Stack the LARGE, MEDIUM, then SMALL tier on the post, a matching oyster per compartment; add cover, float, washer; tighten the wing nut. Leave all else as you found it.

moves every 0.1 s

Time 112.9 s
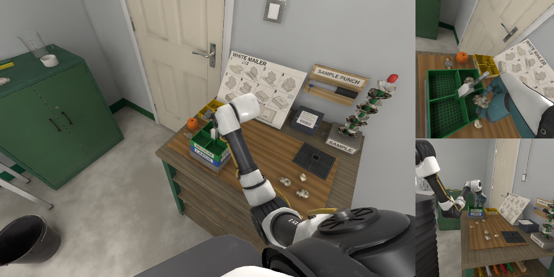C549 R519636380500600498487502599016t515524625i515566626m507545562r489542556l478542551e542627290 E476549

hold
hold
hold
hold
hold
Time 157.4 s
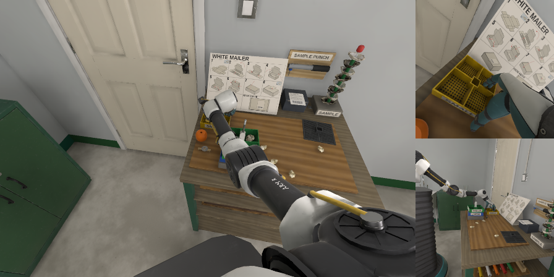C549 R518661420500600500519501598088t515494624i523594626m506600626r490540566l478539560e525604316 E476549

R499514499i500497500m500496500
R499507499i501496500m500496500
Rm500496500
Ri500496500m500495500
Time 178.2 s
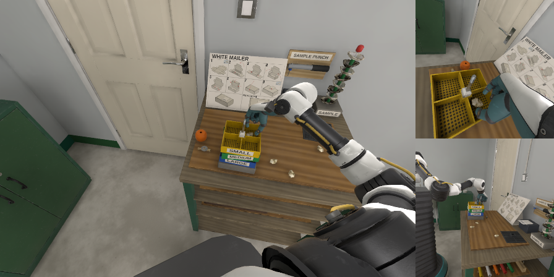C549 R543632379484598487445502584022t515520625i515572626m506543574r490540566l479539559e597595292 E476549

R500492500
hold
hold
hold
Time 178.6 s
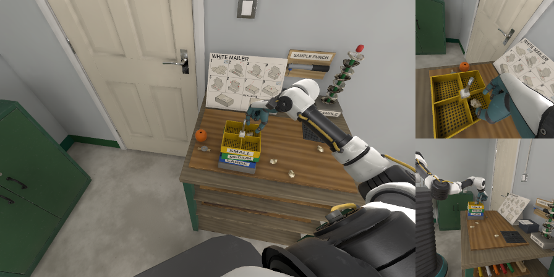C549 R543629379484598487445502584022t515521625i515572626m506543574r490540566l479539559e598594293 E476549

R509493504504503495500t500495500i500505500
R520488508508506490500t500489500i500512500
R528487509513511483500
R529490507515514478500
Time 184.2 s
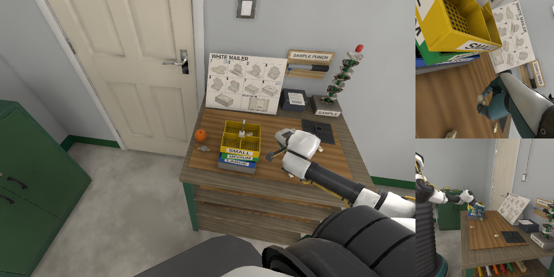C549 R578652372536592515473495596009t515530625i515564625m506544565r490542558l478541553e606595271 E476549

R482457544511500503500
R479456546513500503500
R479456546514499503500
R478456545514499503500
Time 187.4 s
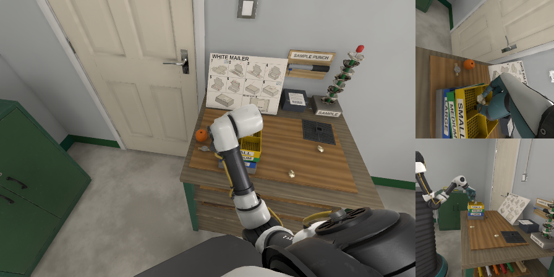C549 R523628366534592520445502584009t515530625i515564625m506544565r490542558l478541553e536631278 E476549

Rt501508498i501493499
R499498498
hold
hold
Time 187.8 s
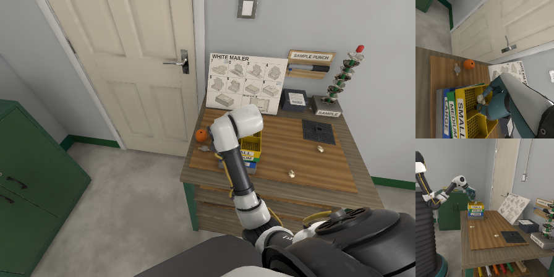C549 R523628366534592520445502584009t516531624i515564626m506544565r490542558l478541553e536631278 E476549

hold
R502503499
R505508499
R506513499
R504514500
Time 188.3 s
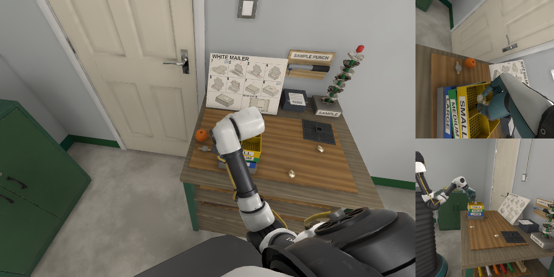C549 R524631366534592520445502584009t516531624i515564626m506544565r490542558l478541553e539632276 E476549

R501515499
R499514499
R499513499
R499511499
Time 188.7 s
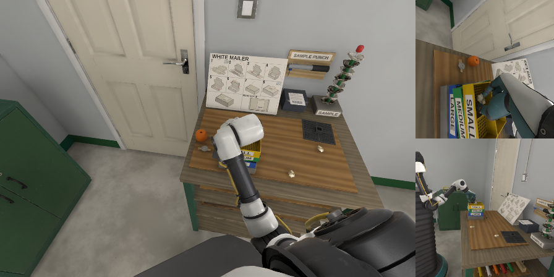C549 R525636366534592520445502584009t516531624i515564626m506544565r490542558l478541553e541633273 E476549

hold
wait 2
Rt500506499i501494499
Rt500502500i500498500
Rt500499500i500501500
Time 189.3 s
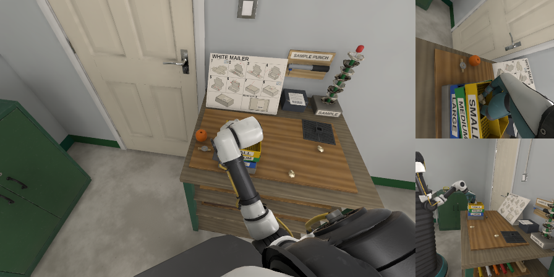C549 R525638366534592521445501584009t515531625i515565626m506544565r490542558l478541553e541633272 E476549

Rt500497500i500503500
Rt500495500i500505500
Rt500491500i500508499m500499503r500500502l500499502
R499499500t500494500m500499505r500500504l500499504
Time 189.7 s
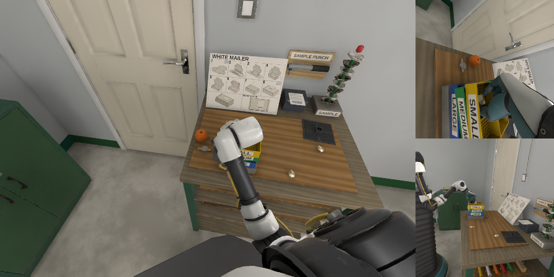C549 R525638366534592520445501584016t515526625i515570626m506544565r490542558l478540553e541633272 E476549

Ri500504499m500500505r500499503
Ri500499500m500500506r500500502l500500503
Rt500497500r500500502
Rr500500502l501500502
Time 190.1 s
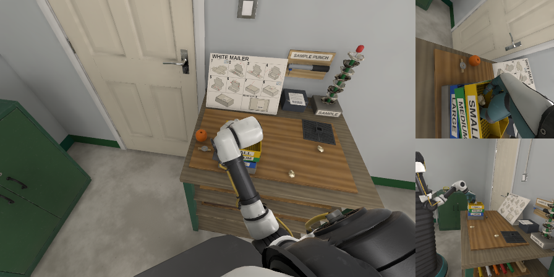C549 R525638366534592520445502584019t515524624i515572626m506543573r490541562l478540557e541633272 E476549

Ri500499500m500500502r500500502
Rt500497500r500500502
Rt500497500i500499500l500500501
hold
R500498498r500499501
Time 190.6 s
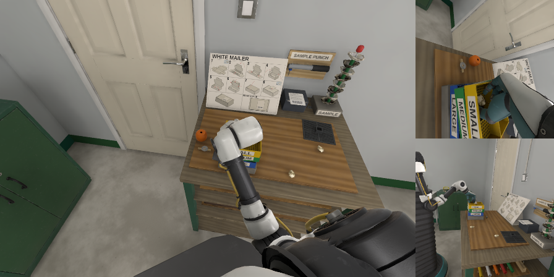C549 R525638366534592520445502584019t515523624i515572626m506543574r490541565l479539559e541633272 E476549

R499496498t500496500
R499488498r500499501
R498479499500500500500
R498474498
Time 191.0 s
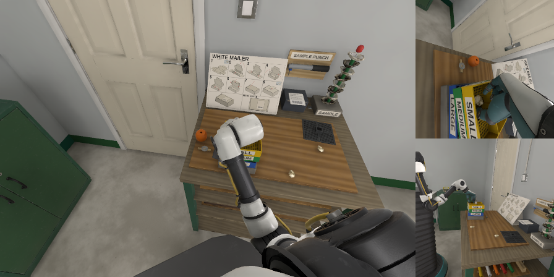C549 R525636366534592520445502584021t515521624i515571626m506543574r490540566l478539559e541632274 E476549

R497475498t500500501
R498483498t500502501
Rt500503500
hold
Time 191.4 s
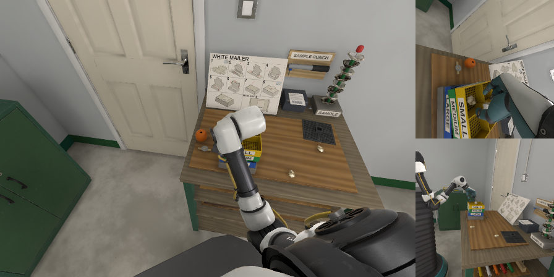C549 R524629365534592520445502583022t515521625i515571626m506543574r490540566l478539559e539631277 E476549

hold
hold
R500490495500498500500t500488500i500511500
R501480489500495500500t500487500i500512500
R503468481500490500500
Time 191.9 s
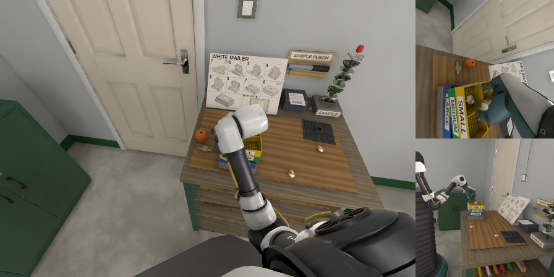C549 R525626364533592521443502582032t515514625i515579626m506543574r490540566l478539559e540631278 E476549

R505463476500486500500
R506466476500487500500
R505473478500491500500i500501500
R502485486499495500500
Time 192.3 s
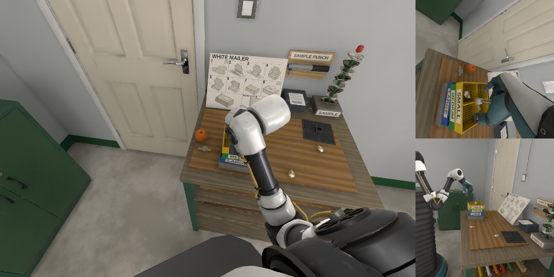C549 R527614356529592527431501572039t515510624i515583626m506543574r490540566l478539559e552629283 E476549

hold
hold
hold
R498498500
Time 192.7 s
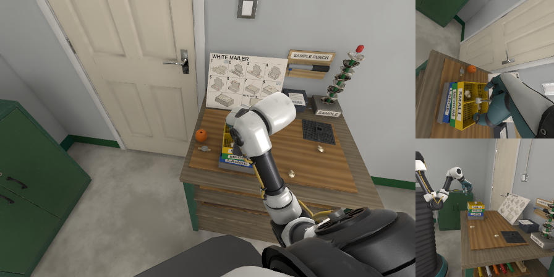C549 R527612354529592526429502571039t515509624i515584626m506543574r490540566l478539559e554628283 E476549

B500499500
B498496502
B495491504
B492486506
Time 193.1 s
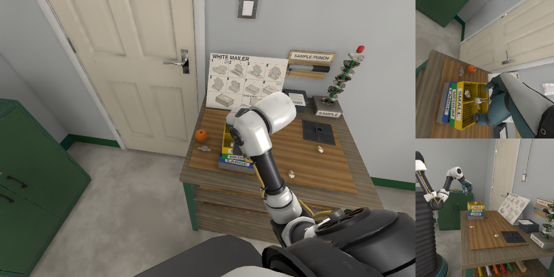C549 R528612354529592526430502571039t515509624i515584626m506543574r490540566l478539559e556628283 E476549

B489482508
B487478510
B485473512
B484469513
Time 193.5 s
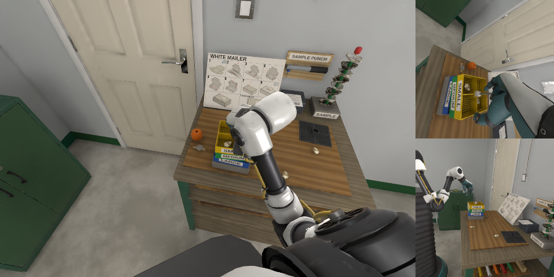C549 R528612354529592526430502571039t515509624i515584626m506543574r490540566l478539559e556628284 E476549

B482467515
B480465516
B479463517
B478460517
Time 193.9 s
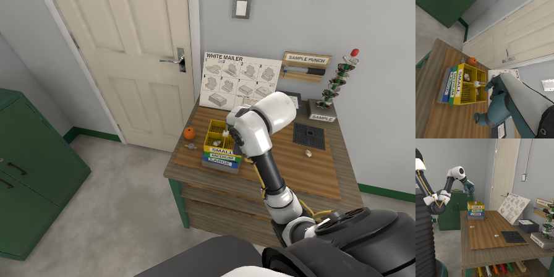C549 R527612354529592526430502571039t515509624i515584626m506543574r490540566l478539559e555628284 E476549

B478460517
B478459518
B478460518
B478460518
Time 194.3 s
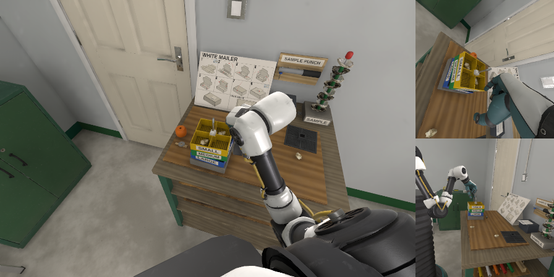C549 R527612354529592526430502571039t515509624i515584626m506543574r490540566l478539559e554628284 E476549

B479462517
B480464516
B481466515
B483469514
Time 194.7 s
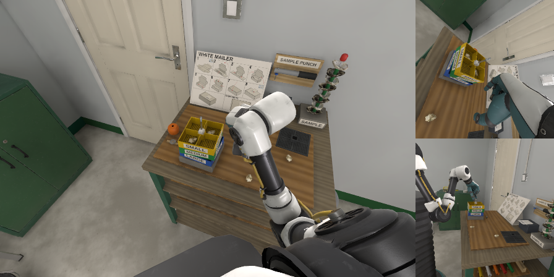C549 R527612354529592526430502571039t515509624i515584626m506543574r490540566l478539559e555628284 E476549

B485472512
B487476510
B489480509
B491485507
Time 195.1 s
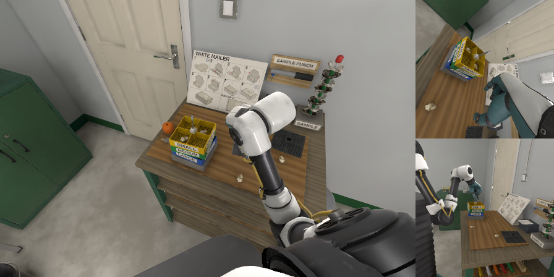C549 R527612354529592526430502571039t515509624i515584626m506543574r490540566l478539559e554628284 E476549

B494489505
B496494503
hold
hold
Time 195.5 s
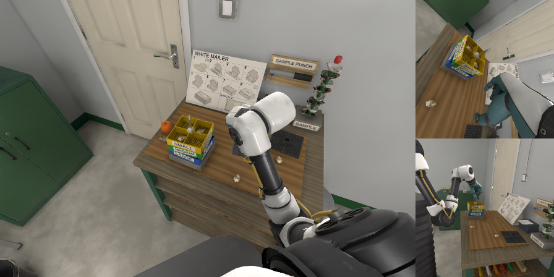C549 R527612354529592526430502571039t515509624i515584626m506543574r490540566l478539559e552628284 E476549

hold
hold
hold
hold
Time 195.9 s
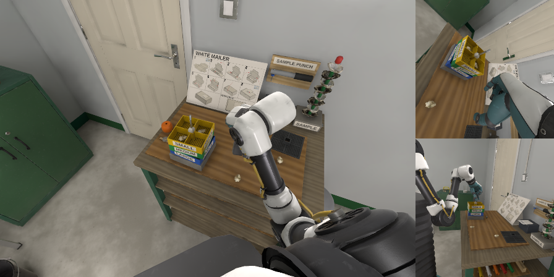C549 R527612354529592526430502571039t515509624i515584626m506543574r490540566l478539559e555628284 E476549

hold
hold
hold
R496510496
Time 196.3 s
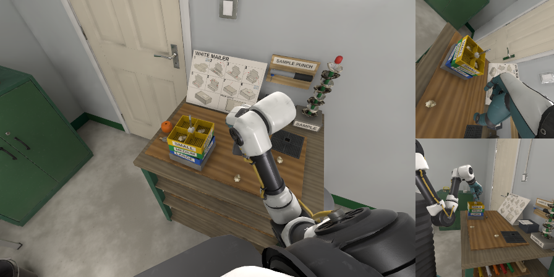C549 R527612354529592526430502571039t515509624i515584626m506543574r490540566l478539559e554628284 E476549

R495523493499499499500
R493540489497496497500
R493549487497493496500
R496556484498491497500
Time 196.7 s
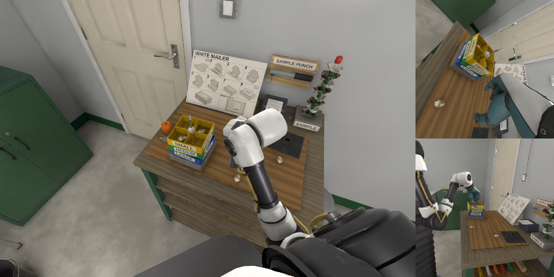C549 R525625351530592525426506568039t515509624i515584626m506543574r490540566l478539559e550632271 E476549

R500557483500490499500
R505555483502491502500
R509552484503492504500
R511542486502494504500
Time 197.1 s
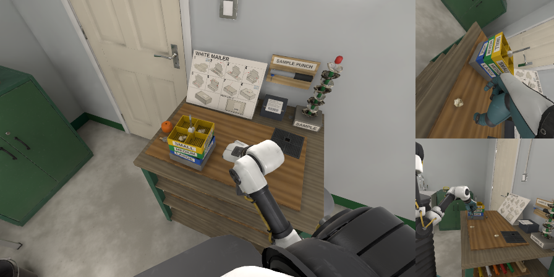C549 R527647345526592530419504558039t515509624i515584626m506543574r490540566l478539559e563631252 E476549

R511532489
R506517495501499501500
hold
hold
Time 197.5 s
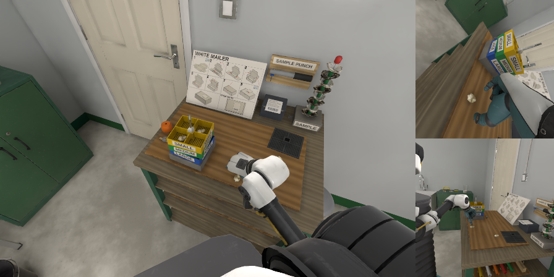C549 R530656343523592531417502556039t515509624i515584626m506543574r490540566l478539559e572627246 E476549

hold
hold
hold
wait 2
R498499501
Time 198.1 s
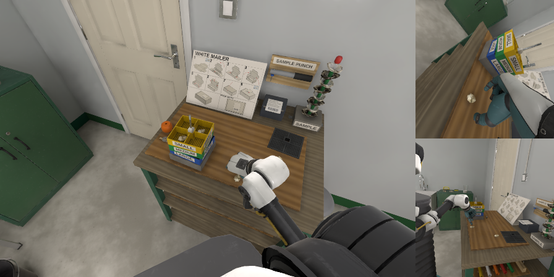C549 R530656343523592531417502556039t515509624i515584626m506543574r490540566l478539559e572627246 E476549

hold
hold
hold
R497506502500499500500t500505500i500496500
R496513504500497500500
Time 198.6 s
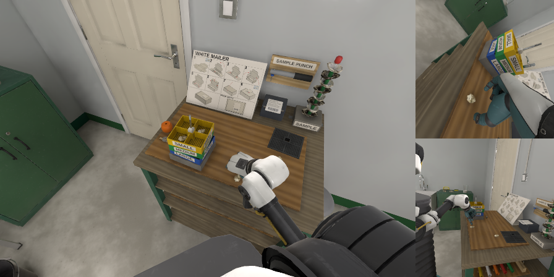C549 R530656343523592531417502556039t515510624i515584626m506543574r490540566l478539559e571628246 E476549

R496520504500497500500t500505500i500496500
R497522503500497500500t500504500i500495500
R497520501t500503500i500495500
R498516500t500503500i500495500
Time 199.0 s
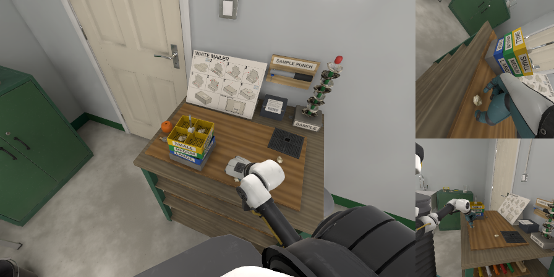C549 R529665344522592532415502553029t515516624i515577626m506543574r490540566l478539559e569628245 E476549

Rt500504500i500494500
R499503500t500504500i500494500
Rt500504500i500494500
Rt500504500i500493500
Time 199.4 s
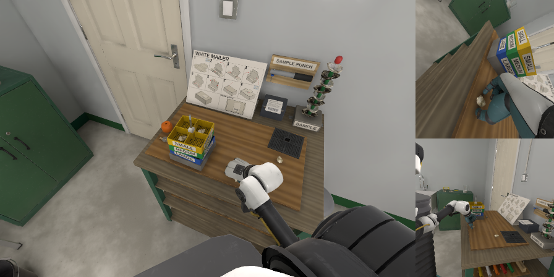C549 R528667344522592533415501553023t515520624i515573626m506543574r490540566l478539559e568629245 E476549

Rt500504500i500492499
Rt500504500i501492499
Rt500504500i501492499
Rt500504500i501494500
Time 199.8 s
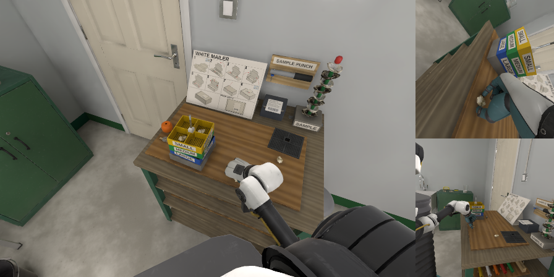C549 R528667344522592533415501553015t515525624i515566625m506543574r490540566l478539559e568629245 E476549

Rt500504500
Rt500505500i501494500
Rt500505500i501493500
Rt500503499i501494498m500500499
